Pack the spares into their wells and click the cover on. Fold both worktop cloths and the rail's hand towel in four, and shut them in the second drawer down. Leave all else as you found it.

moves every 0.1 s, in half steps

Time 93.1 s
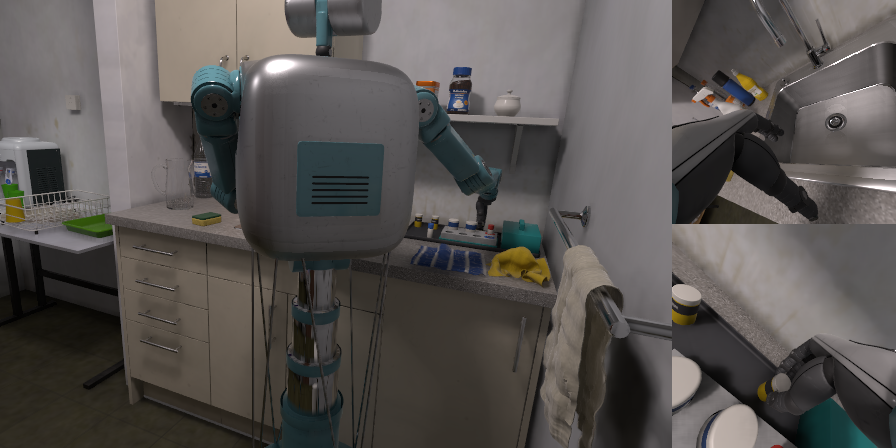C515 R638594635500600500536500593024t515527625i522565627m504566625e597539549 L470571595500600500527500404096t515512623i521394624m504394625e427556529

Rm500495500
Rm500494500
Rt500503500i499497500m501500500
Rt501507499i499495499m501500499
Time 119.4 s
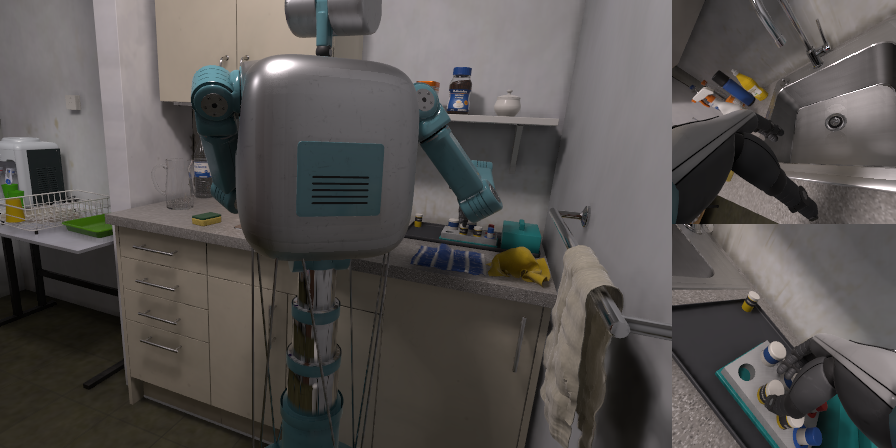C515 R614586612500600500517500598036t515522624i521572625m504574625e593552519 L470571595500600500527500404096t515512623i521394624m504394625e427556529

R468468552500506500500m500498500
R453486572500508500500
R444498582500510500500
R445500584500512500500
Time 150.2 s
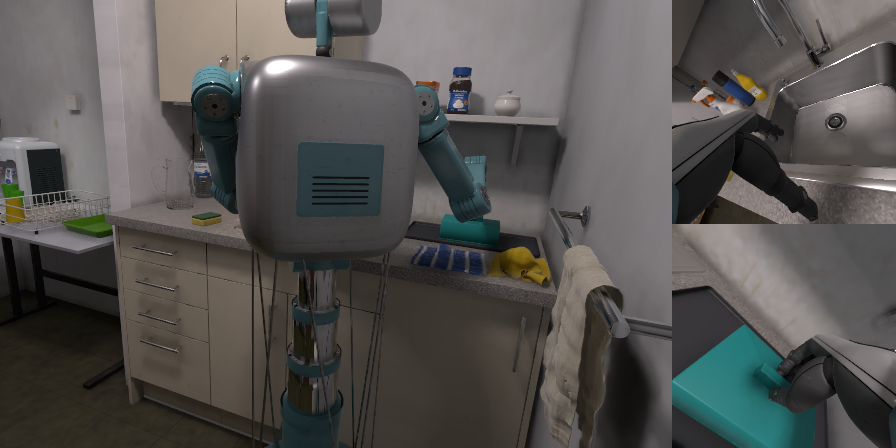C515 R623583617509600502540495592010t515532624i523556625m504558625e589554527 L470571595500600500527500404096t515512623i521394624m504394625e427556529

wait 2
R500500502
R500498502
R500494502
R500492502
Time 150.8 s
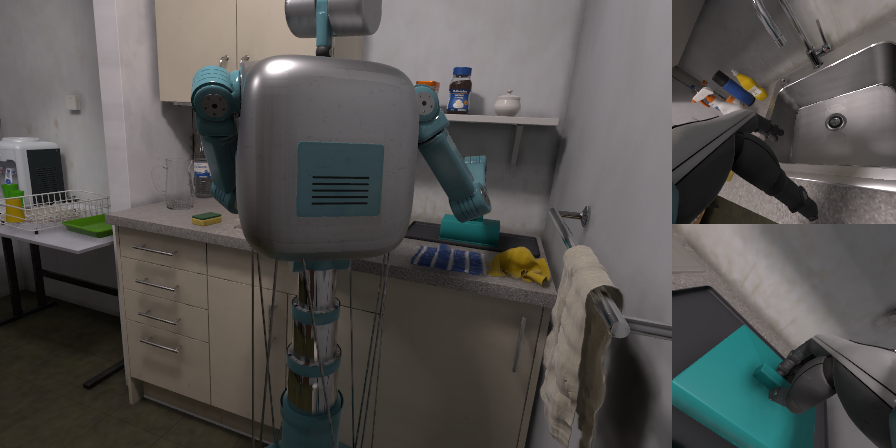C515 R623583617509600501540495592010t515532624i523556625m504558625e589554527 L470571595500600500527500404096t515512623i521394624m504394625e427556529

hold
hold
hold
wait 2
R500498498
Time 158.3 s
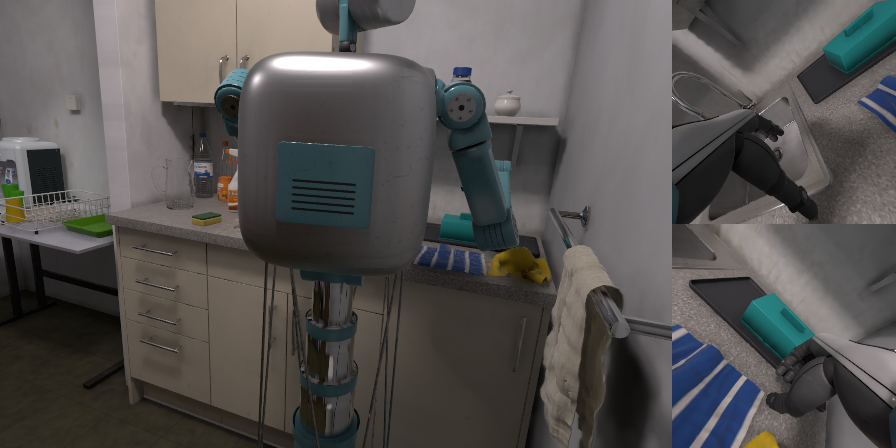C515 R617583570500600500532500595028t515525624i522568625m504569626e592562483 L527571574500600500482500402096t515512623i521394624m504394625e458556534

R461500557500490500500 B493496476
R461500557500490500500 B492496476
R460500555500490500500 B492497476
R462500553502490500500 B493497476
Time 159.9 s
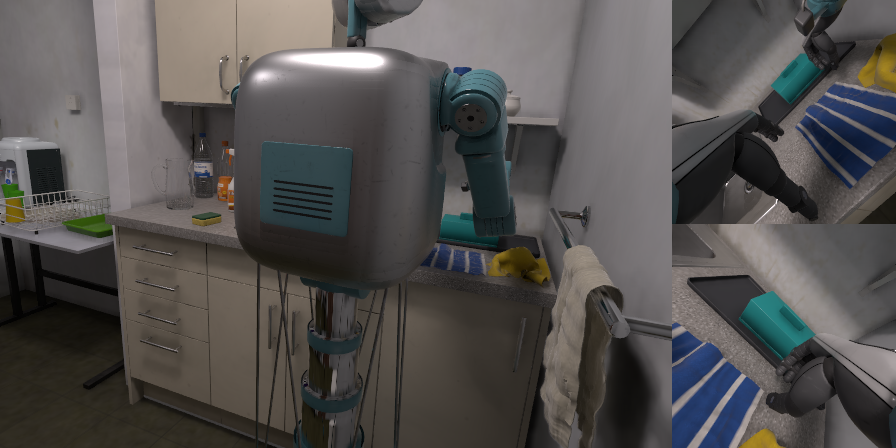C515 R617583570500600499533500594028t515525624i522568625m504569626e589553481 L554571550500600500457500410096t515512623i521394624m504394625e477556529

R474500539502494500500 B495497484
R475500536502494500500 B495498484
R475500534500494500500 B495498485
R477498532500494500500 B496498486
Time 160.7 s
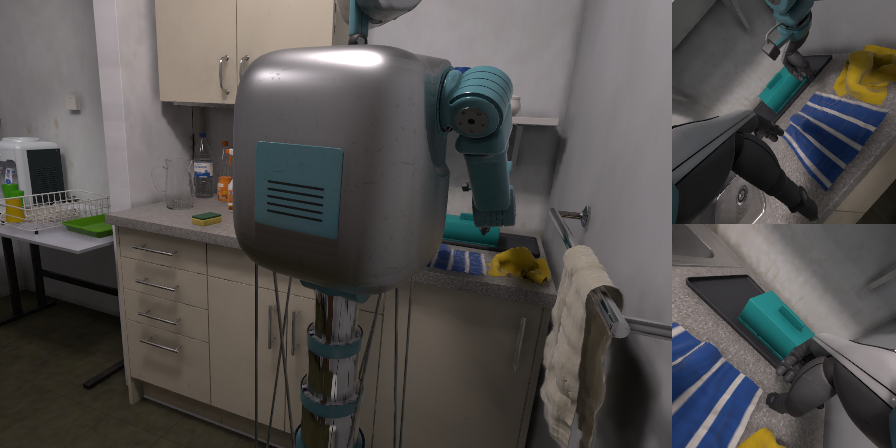C515 R618583570500600500534500594028t515525624i522568625m504569626e588547480 L561571542500600500449500414096t515512623i521394624m504394625e483556527

R485500521500496500500 B497499491
R487500518 B498499492
R488500516502496500500 B498499493
R492500513 B498499494
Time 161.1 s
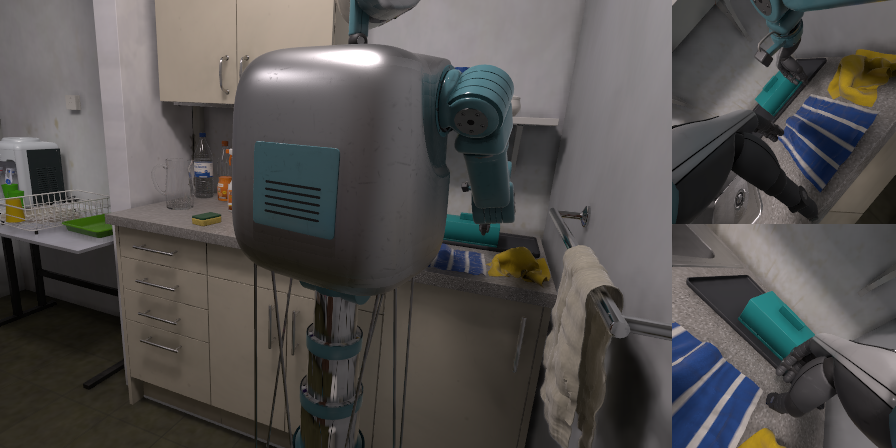C515 R618583570501600500533500594028t515525624i522568625m504569626e587545479 L563571539500600500447500415096t515512623i521394624m504394625e485556526

R494500511 B498499495
R495500509 B499499497
R495500507500498500500 B499500498
hold
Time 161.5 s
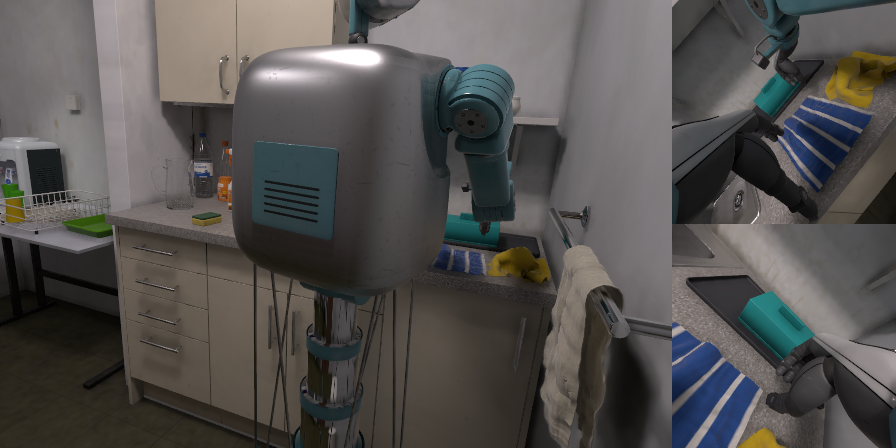C515 R618583570501600500534500594028t515525624i522568625m504569626e587544479 L564571538500600500446500416096t515512623i521394624m504394625e486556526

hold
hold
hold
Rt500498500i499502500m500502500 L504506514t500499500i500501500m500502500e497494517
Ri499503500e508498497 L506512525500502500500t500493501i500507501m500507500e495486531
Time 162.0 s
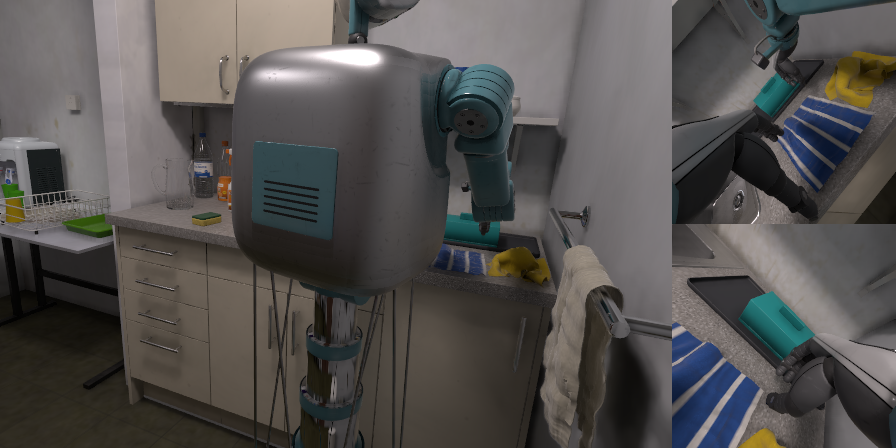C515 R618583570501600500533500594028t515525624i521568625m504569626e587544479 L564572539500600500446500416096t515512623i521395624m504394625e485556527

L510516537t500489501i500512501m500512500e493486532
Ri500501500e514496496 L513518541500502500500t500485501i500514501m500512500
R500502500 L513518542500502500500t500487500i500512500m500512500
Re512496496 L511518543500504500500t500488500i500511500m500512500
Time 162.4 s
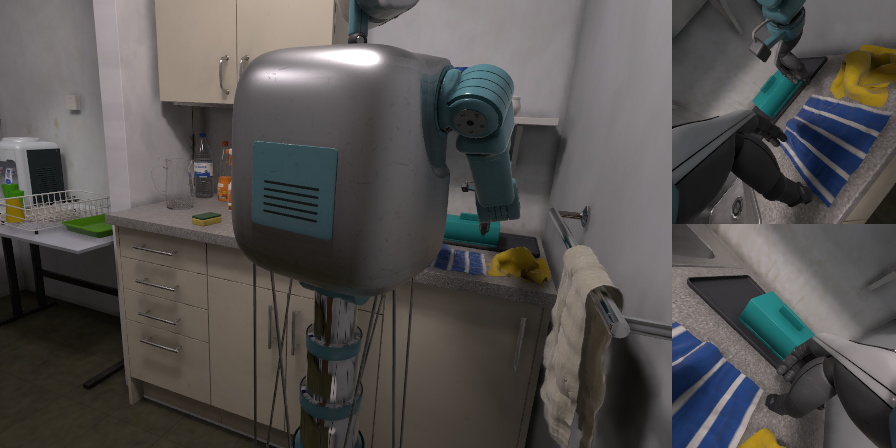C515 R618583570501600500533500594032t515524624i521570625m504570626e589544478 L566575547500600500445500416071t515496625i521411626m504409625e485553532

L511518545t500487500i500511500m500512500
R500502500e512496496 L511518545t500487500i500511500m500512500
L513518542500502498500t500489500i500512500m500512500
L513518542t500492500i500506500m500505500
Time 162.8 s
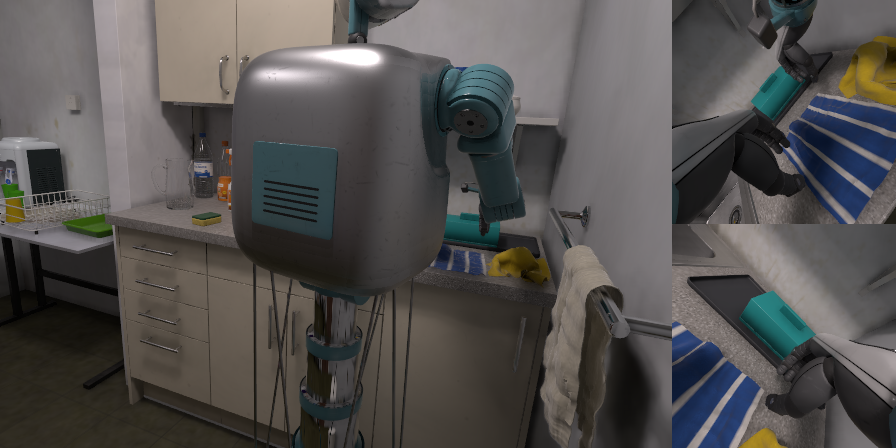C515 R618584570501600500533500594032t515524624i521570625m504570626e591543477 L569579556500600500444500417041t515481624i521425626m504424625e485551535

L511518545502504500500t500498500i500505500m500505500
L511520545t500501500i500501500m500501500
R500502500 L511520543500502500500t500493498i500507498m500504499
L513518542500502498500t500498500i500501500m500502500
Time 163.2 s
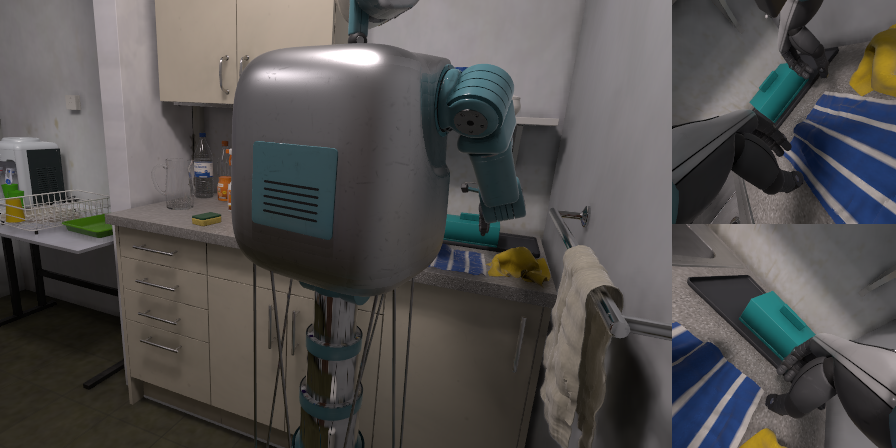C515 R617584570501600500533500594032t515524624i521570625m504570626e591543477 L572584566500600500442500419033t515477624i521431625m504428625e486549537

R500502500 L513518542t500493499i500504499m500503499
R498504500500498500500 L511518543500502500500t500502501i500497501m500500501
R496520501 L513520541500504500500m500499500
R496536499500496500500 L512524537
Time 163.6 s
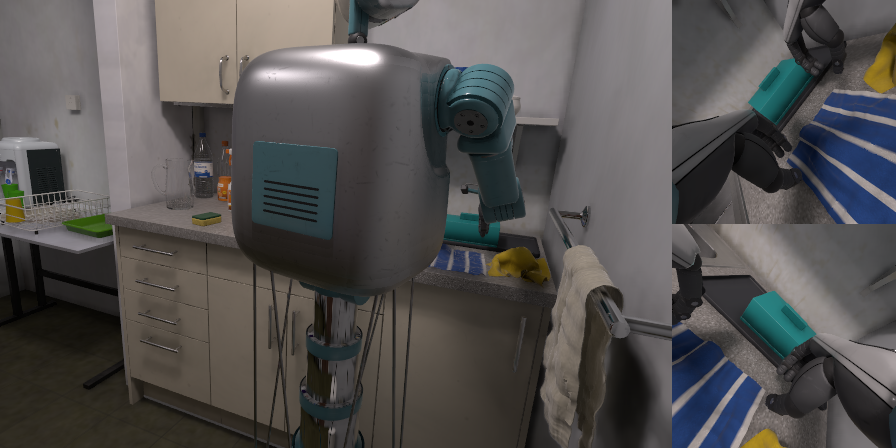C515 R617585570501600500532500595032t515524624i521570625m504570626e590543477 L574588575500600499440499420030t515475624i521430625m504430625e488546539

R496546499 L509526531
R496548499500496502500 L506532525
R496550499 L505538519502502500500
R498546498 L504540514e509490505
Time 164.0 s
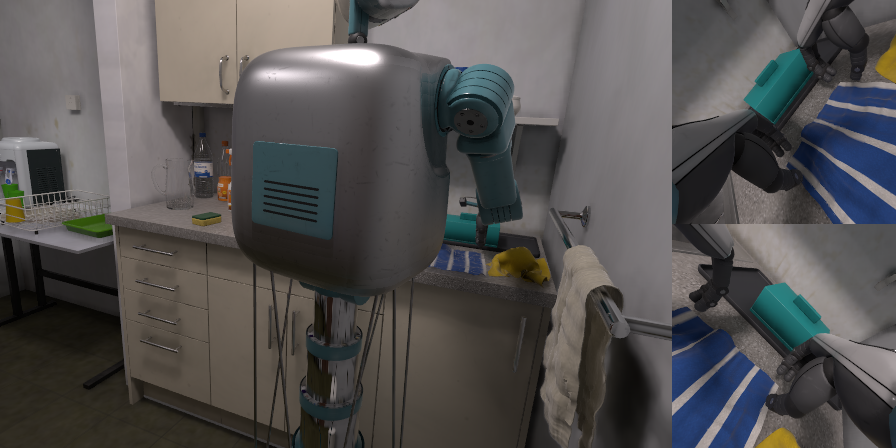C515 R616595570500600500530500595032t515524624i521570625m504570626e589544477 L576594580500600500439500420032t515477625i521430626m504429625e491544539

R498536498 L503538508e506488509
R498524500 L501530506e506488509
L501518504e503494506
R500502500
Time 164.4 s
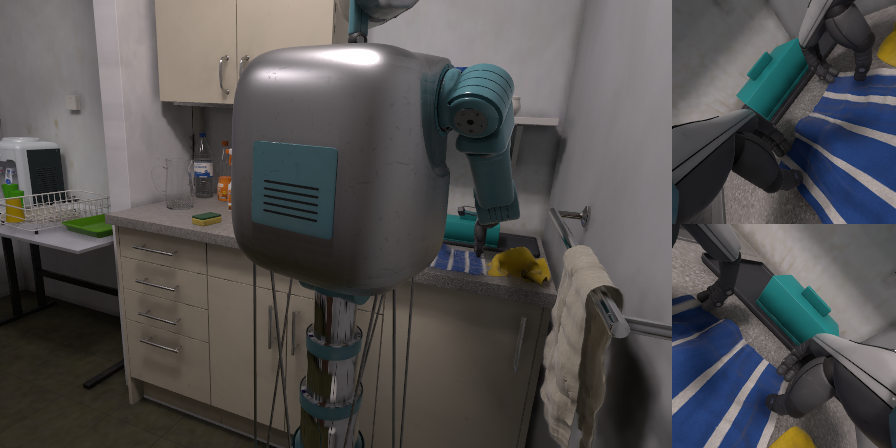C515 R616601569500600500530500595032t515524624i521570625m504570626e588544478 L576601582500600500439500421032t515477625i521430626m504429625e492542541

hold
hold
hold
R500502500 L500502498
R500504500 L500504498
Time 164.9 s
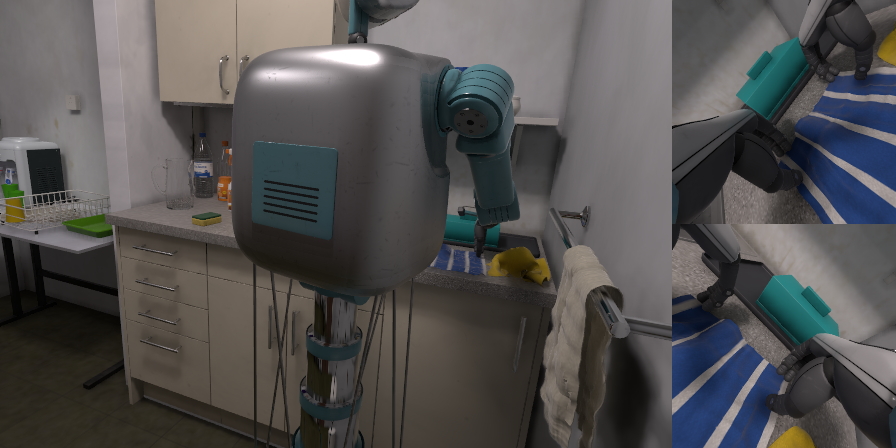C515 R616601569500600500530500595032t515524624i521570625m504570626e588545478 L576601582500600500439500421032t515477625i521430626m504429625e492542541

R500506500 L500506500
R500506500 L502506500
R500506500 L502506500
R500504500 L500506500
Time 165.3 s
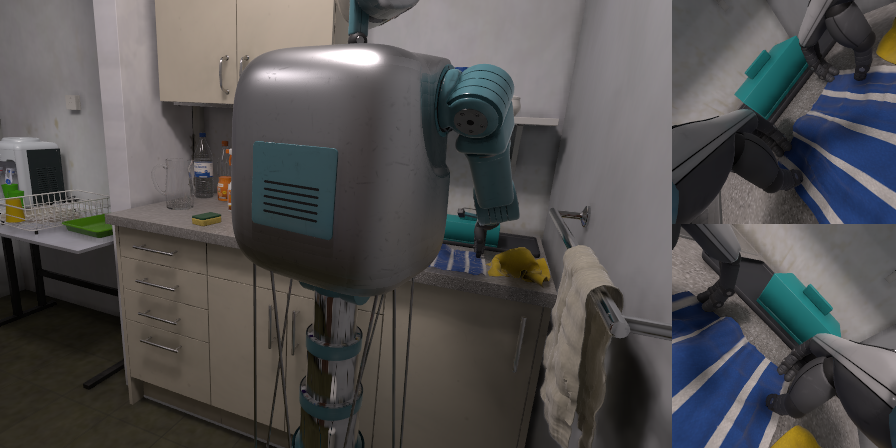C515 R616602569500600500530500595032t515524624i521570625m504570626e588545478 L577602582500600500439500421032t515477625i521430626m504429625e493542540

R500504500 L498506500
R500506500 L500506500
hold
Rm501500500
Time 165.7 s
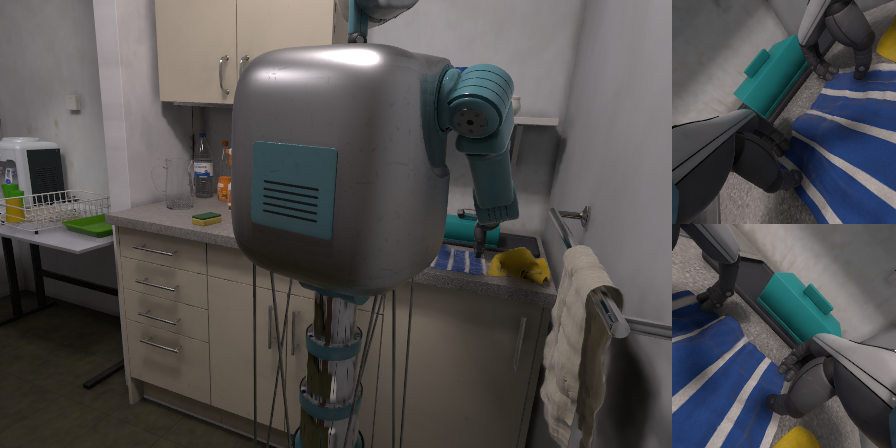C515 R616603569500600501530499595031t515523624i521570625m504570625e588544478 L577603582500600501439500421032t515477625i521430626m504429625e493542540

hold
Rm501501500
Rm500501500
R500506500500500500500 L498504500
R500506500502500500500 L498506500502500498500i500500499
R500506498502500498500t501500501 Lt500500499
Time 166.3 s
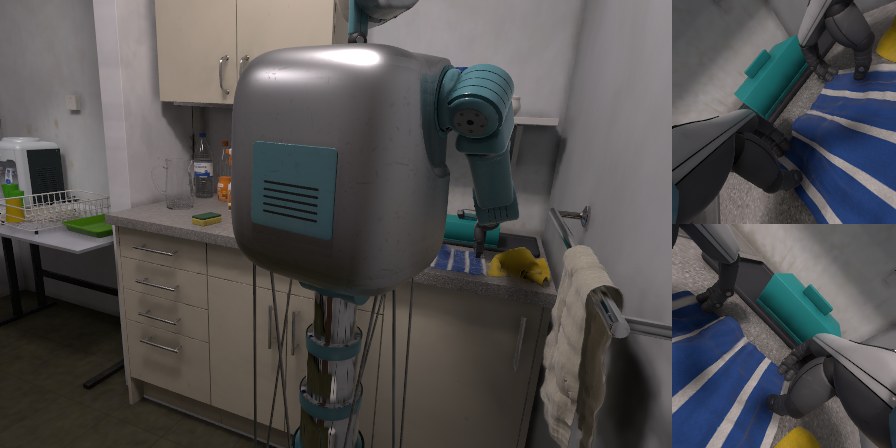C515 R616603570500600502530498595032t515523624i521570625m504570625e588545478 L577603582501600501439502421032t515477624i521430625m504429625e492542540

R500508498502500498500 L500508500502500498500
R500508498502500500500 L500508500
hold
Lt501491499i500505500m500503500
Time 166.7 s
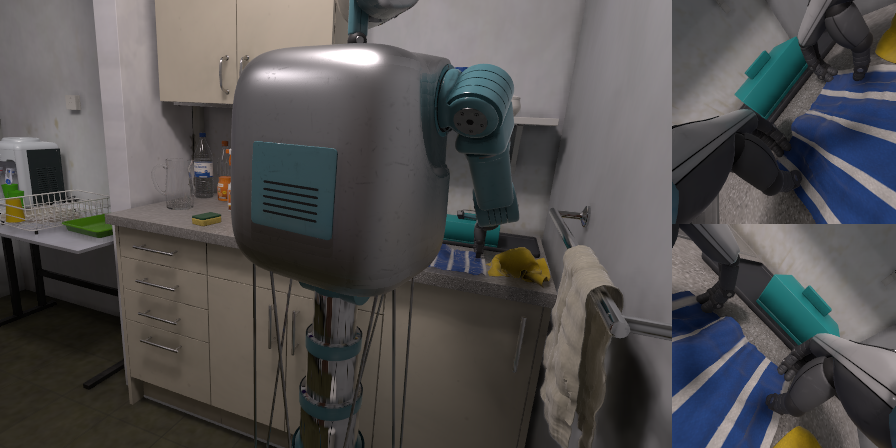C515 R616603569501600503530497595032t515524625i521570625m504571625e587546477 L577603582502600502439502421032t514477623i521430625m504429625e492543540

Lt502482496i500510498m500506498
Lt503477494i499513497m500507498
Lt501487497i500508498m500505499
Rt501502499 Lt500499500i500502500
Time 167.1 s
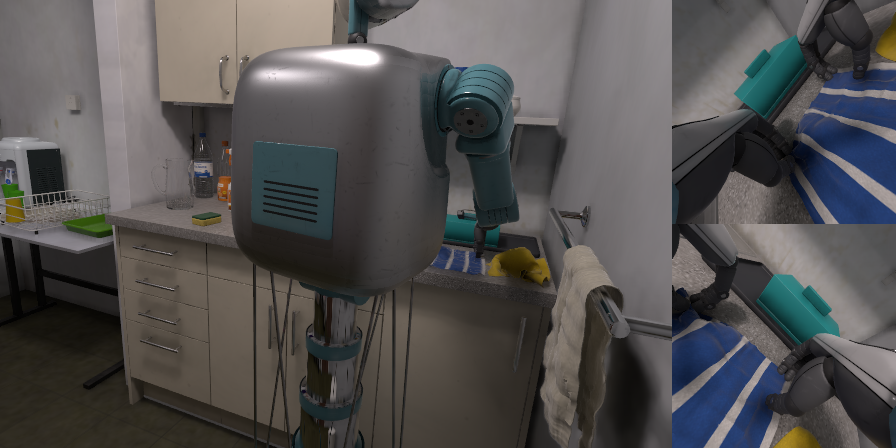C515 R616603569501600503530497595032t515523625i521570625m504571625e587546477 L577604582502600502439503421002t517457619i521442622m504437623e492543540

Rt501506499i500496500m500496500 Lt501491497i500508498m500506499
L500506502t503475487i499519492m500512496
Rt500504500i500496500m500495500 Lt504471483i499522490m500513496
Rt500503500i500496500m500495500 Lt505470481i500524488m500510496
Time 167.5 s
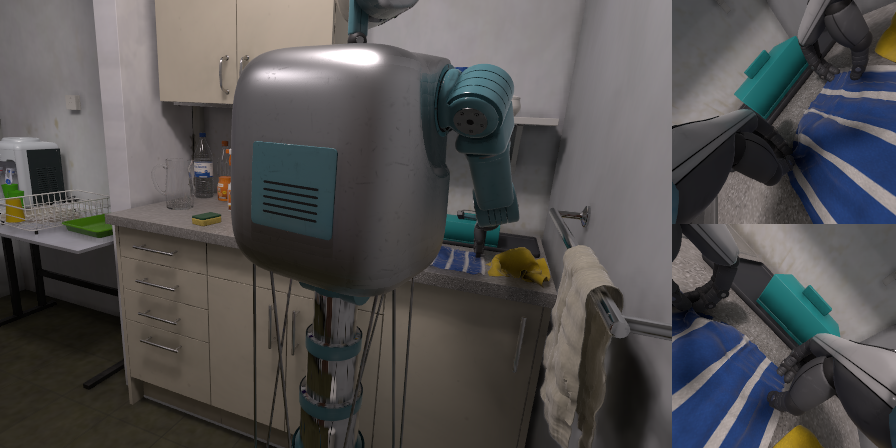C515 R616603569501600503530497595023t515528624i521566625m504566625e587546477 L577604582502600502439503421000t516455620i520442623m504447621e492543540

Rt500503500i500496500m500495500 L498508502t505469481i500526488m501508498
Rt500503500i500495500m500495500 Lt505468480
Rt500504500i500495500m500495500 Li499527487m501508497
Ri500495500m500495500 L500508500500500502500t505466478i499528485m500509496
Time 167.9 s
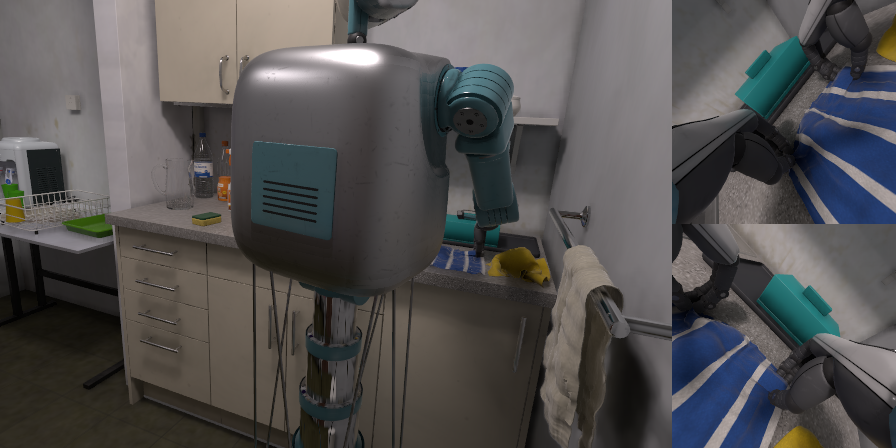C515 R616603569501600503530497595014t515531624i521560625m504559625e587546477 L577603582502600502439503421000t518455620i521442624m505449621e492543540

Rt500504500i500495500m500495500 Li498529485
Rt500504500i500495500m500495500 Lt504465478
R502510500t500504500i500495500m500495500 Lm501508496
Rt500504500i500495500m500495500 L500508500i498530485
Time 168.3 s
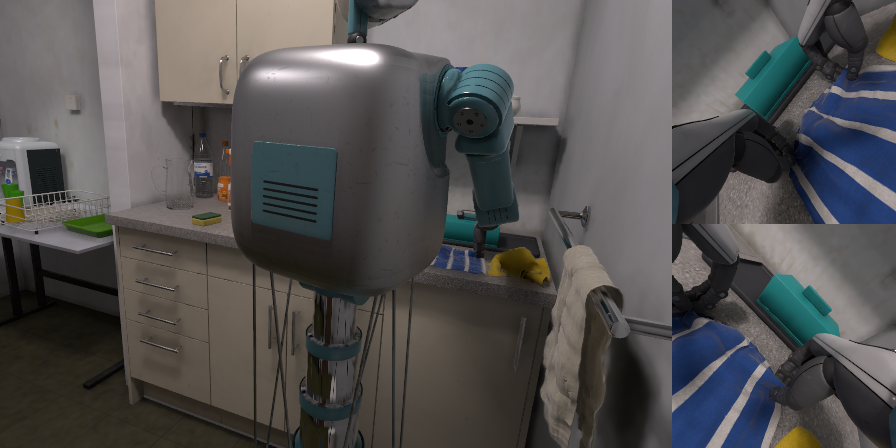C515 R616603569501600503530497595005t515534624i521555626m504554625e587546477 L577603582502600503439503421000t517455621i521442624m504450622e492543540

Rt500504500i500495500m500495500 Lm500509495
Rt500504500i500494499m500495500 L500508500t504464476i498531484
R500508498t500504500i500495499m500495500 Lm501509495
L498508500t505463475i498531483
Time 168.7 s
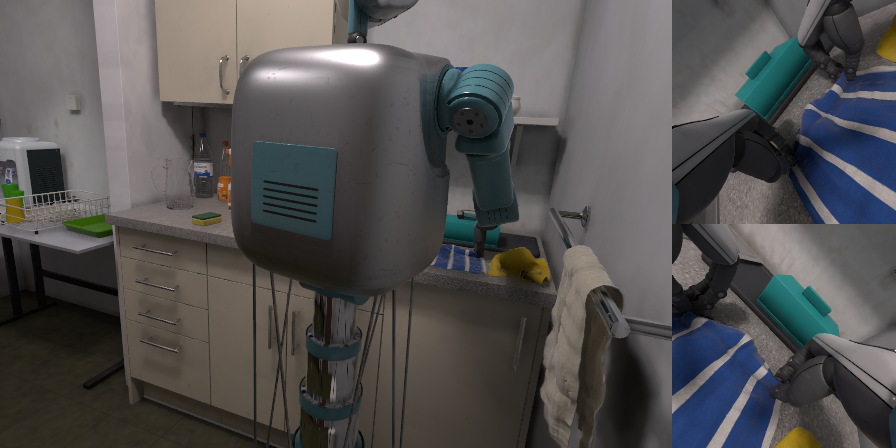C515 R616603570501600503530497595000t515536625i521550625m504549626e587546477 L577603582502600503439503421000t517456621i521443625m505451622e492543540

Rt502520492i498486494m500493496 Lm501508496
Rt505538481i497475487m501487492 Lt504462475
R502510498t508548470i494469480m502483489
Li497532483m502507496
L500508500t505462475
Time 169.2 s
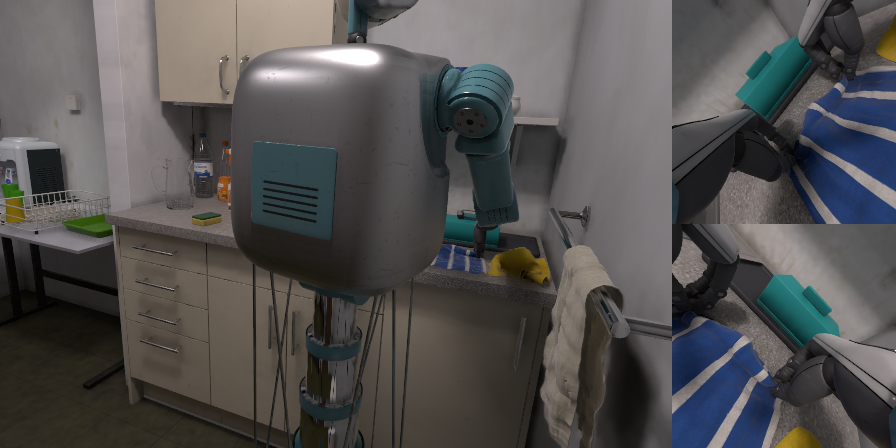C515 R616603569501600503530497595000t514538625i522547625m504548625e587546477 L577603582502600503439503421000t518455622i521442625m503453621e492543540

Li497533482
R502510498 L500508500m502507496
Lt504461474
hold
Lm501508495
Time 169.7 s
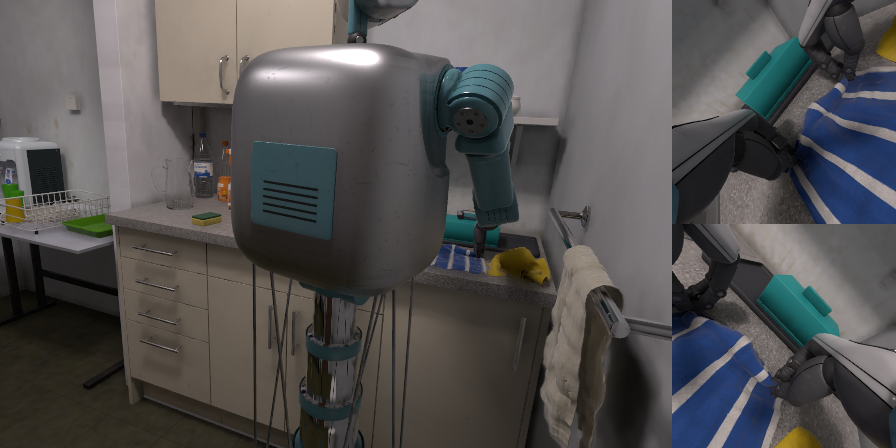C515 R616603570501600503530497595000t514538624i522547625m504548625e587546477 L577603582502600503439503421000t518455622i522443626m505453622e492543540

hold
L500508500
hold
Li497534481
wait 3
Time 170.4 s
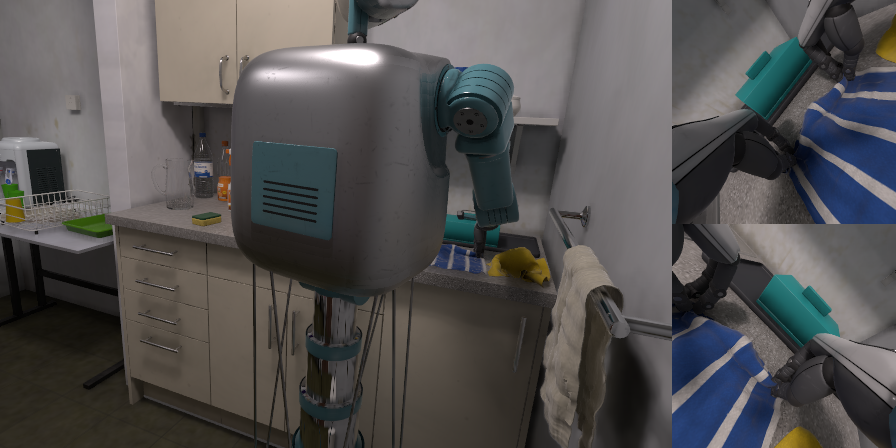C515 R616603570501600503530497595000t514538624i522547625m504548625e587546477 L577603582502600503439503421000t518455622i521442626m503455621e492543540

R501498496502500500500 L498496498502500500500
R499486492504500499500 L497484494504500499500
R498474490508500499500 L497472492508500499500
R498466488510500496500e511518466 L496466488508498497500
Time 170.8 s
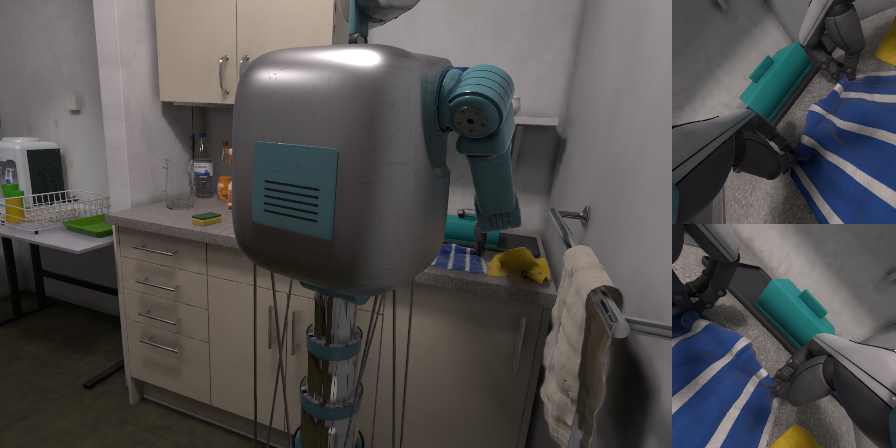C515 R616600568502600506530494595000t514538624i522547625m504548625e588549473 L576600581503600506439506421000t518455622i521442626m503455621e489544541

R495466485510500496500e520516462 L496468486510500496500
R495470483510500498500e522514460 L494470487510500496500
R493472481510500498500e516514461 L493472483510500496500
R493474479510500496500 L493474479512500496500
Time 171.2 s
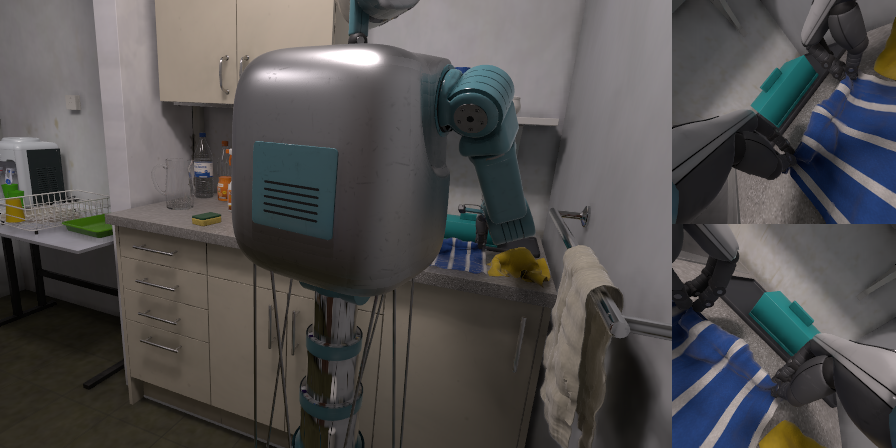C515 R615594566504599513530487595000t514538624i522547625m504548625e591552465 L575594578505599512440513421000t518455622i521442626m503455621e485547541

R492474477512500496500 L492476477512500496500
R494476475512500496500 L492478475512500496500
R493480471512500498500 L490480473510500496500
R491484471512500498500 L489482471510500496500
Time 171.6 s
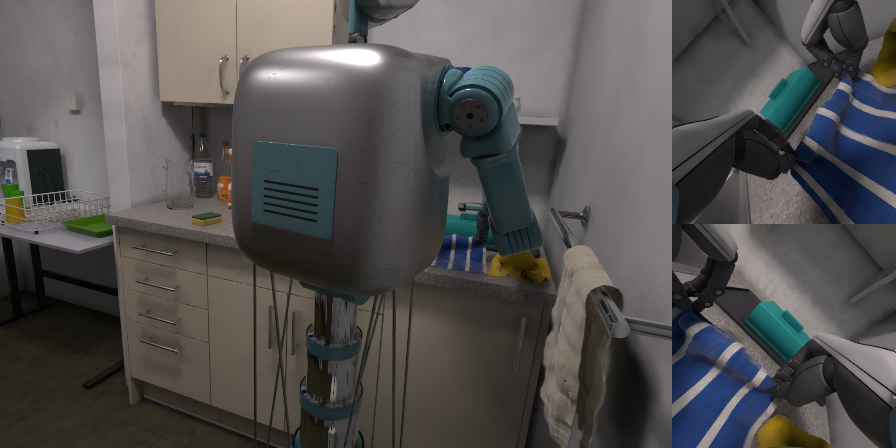C515 R613588560507597522529477593000t514538624i522547625m504548625e592556456 L573588573509597521440522423000t518454622i521442626m503455621e481550540

R491486469512500496500 L489486469512500496500
R491488467512500496500 L489488469512500496500
R491492469510500496500 L489492471512500496500
R492494475510500496500 L490494475510500496500
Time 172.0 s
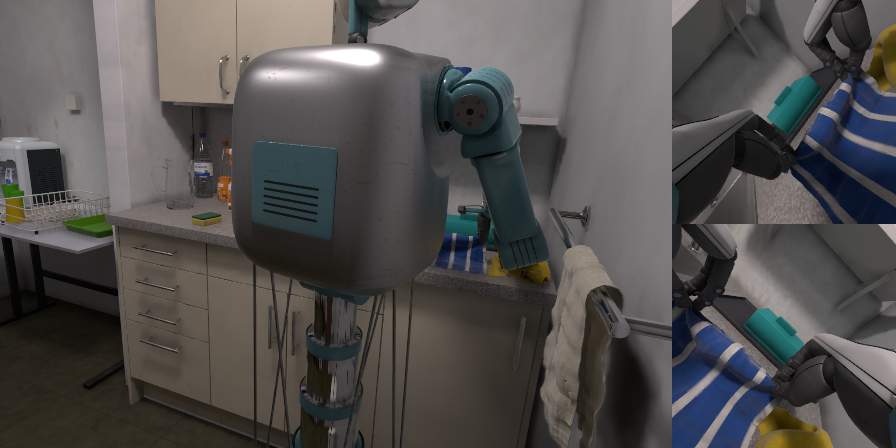C515 R611585553509595530528469591000t514538624i522547625m504548625e590560447 L571585567512595529441530425000t518454622i521442626m503455621e477553537

R496498486
R499500496 L499500496
hold
hold
